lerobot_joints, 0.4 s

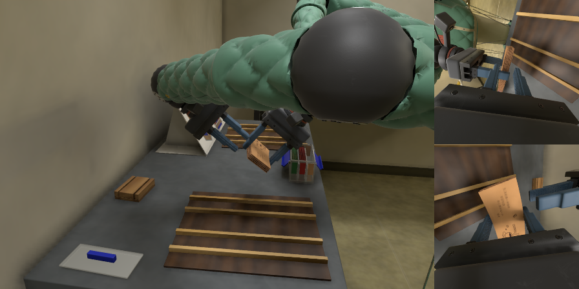R joints 115 20 -116 124 -122 70 17, 681 78 906, 64 8 -77, 76 9 64, 63. L joints 104 31 -109 86 145 -106 -30, 727 108 946, -76 -8 -64, 64 7 -77, 30. Torso joints 527. Base. Camera 609 868 1221, 20 -91 -35, -98 -22 0
{"right_j1.pos": 115.3, "right_j2.pos": 19.6, "right_j3.pos": -115.6, "right_j4.pos": 123.8, "right_j5.pos": -121.8, "right_j6.pos": 69.8, "right_j7.pos": 17.4, "right_grip.pos": 57, "left_j1.pos": 103.6, "left_j2.pos": 30.7, "left_j3.pos": -109.3, "left_j4.pos": 85.8, "left_j5.pos": 144.9, "left_j6.pos": -105.5, "left_j7.pos": -30.0, "left_grip.pos": 28, "t1.pos": 526.8, "forward.pos": 0.0, "left.pos": 0.0, "turn_left.pos": 0.0}

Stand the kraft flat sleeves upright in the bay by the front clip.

{"right_j1.pos": 115.3, "right_j2.pos": 19.6, "right_j3.pos": -115.6, "right_j4.pos": 123.8, "right_j5.pos": -121.8, "right_j6.pos": 69.8, "right_j7.pos": 17.4, "right_grip.pos": 45, "left_j1.pos": 103.1, "left_j2.pos": 31.9, "left_j3.pos": -109.2, "left_j4.pos": 88.5, "left_j5.pos": 144.2, "left_j6.pos": -103.3, "left_j7.pos": -28.9, "left_grip.pos": 28, "t1.pos": 526.8, "forward.pos": 0.1, "left.pos": 0.0, "turn_left.pos": 0.0}
